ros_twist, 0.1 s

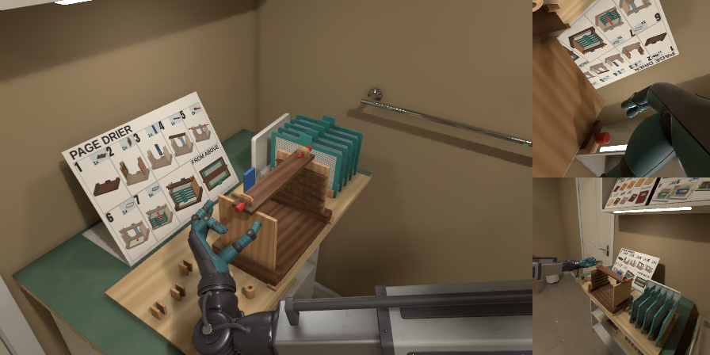R 680 160 200, 19 -92 35, 98 20 -1, 93, tips 15 -9 122, 23 103 119, 6 101 124, -8 32 78, -18 32 70. Base. Camera 250 539 695, 54 -61 -57, -74 -67 2

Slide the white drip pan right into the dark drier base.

twist: {linear: {x: 0.000, y: 0.000, z: 0.000}, angular: {x: 0.00, y: 0.00, z: 0.00}}
gripper: {position: 0.093}
thumb: {thumb_x: 0.000, thumb_y: 0.000, thumb_z: 0.000}
index: {index_x: 0.000, index_y: 0.000, index_z: 0.000}
middle: {middle_x: 0.000, middle_y: 0.000, middle_z: 0.000}
ring: {ring_x: 0.000, ring_y: 0.000, ring_z: 0.000}
little: {little_x: 0.000, little_y: 0.000, little_z: 0.000}
cmd_vel: {linear: {x: 0.000, y: 0.000}, angular: {z: 0.00}}
